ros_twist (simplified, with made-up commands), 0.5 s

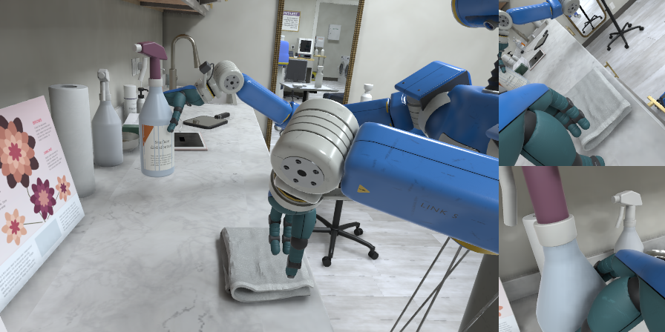R 805 -171 1112, 42 61 -67, 82 -58 0, 82, tips 12 -4 125, 20 93 126, 3 93 125. L 514 313 1055, -1 0 -100, -11 99 0, 38, tips 15 -20 124, 21 -74 125, 4 -74 125. Base. Camera 595 762 1349, -4 -94 -34, -100 1 8

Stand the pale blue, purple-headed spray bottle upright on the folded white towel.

right_twist: {linear: {x: -0.151, y: 0.164, z: 0.002}, angular: {x: -0.01, y: 0.00, z: 0.12}}
right_gripper: {position: 0.067}
right_thumb: {thumb_x: 0.000, thumb_y: 0.000, thumb_z: 0.000}
right_index: {index_x: 0.000, index_y: 0.000, index_z: 0.000}
right_middle: {middle_x: 0.000, middle_y: 0.000, middle_z: 0.000}
left_twist: {linear: {x: 0.000, y: 0.001, z: 0.000}, angular: {x: 0.00, y: 0.00, z: 0.00}}
left_gripper: {position: 0.038}
left_thumb: {thumb_x: 0.000, thumb_y: 0.000, thumb_z: 0.000}
left_index: {index_x: 0.000, index_y: 0.000, index_z: 0.000}
left_middle: {middle_x: 0.000, middle_y: 0.000, middle_z: 0.000}
cmd_vel: {linear: {x: 0.000, y: 0.000}, angular: {z: 0.000}}
